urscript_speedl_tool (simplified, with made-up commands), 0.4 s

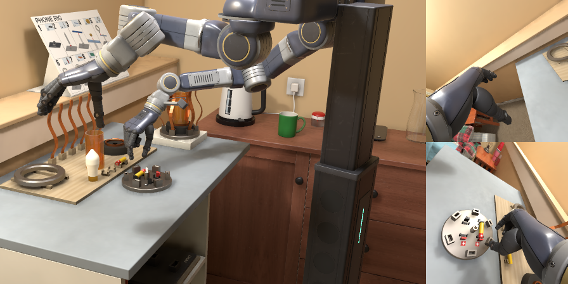R -203 558 1509, -5 100 -5, -69 -7 -72, 18, tips 15 26 125, 15 74 126, 6 44 74, -10 40 66, -21 39 59. L -282 315 1072, -20 98 2, 97 20 -11, 96, tips 15 12 123, 21 -106 124, 4 -106 125, -13 -107 122, -28 -104 102. Base. Camera 637, 1 32 95, 100 -4 0

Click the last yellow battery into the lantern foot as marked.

right: speedl(in_tool([-0.105, 0.005, 0.009, -0.03, -0.03, 1.18]), a=5)
right: rq_move(236)
right: set_thumb([0.000, 0.005, -0.002])
right: set_index([0.001, -0.015, -0.003])
right: set_middle([-0.002, 0.000, -0.001])
right: set_ring([0.000, 0.000, -0.003])
right: set_little([0.000, 0.000, 0.000])
left: speedl(in_tool([0.001, 0.001, -0.001, 0.00, 0.00, 0.00]), a=5)
left: rq_move(0)
left: set_thumb([0.000, 0.000, 0.000])
left: set_index([0.000, 0.000, 0.000])
left: set_middle([0.000, 0.000, 0.000])
left: set_ring([0.000, 0.000, 0.000])
left: set_little([0.000, 0.000, 0.000])
set_base([0.000, 0.000, 0.000])
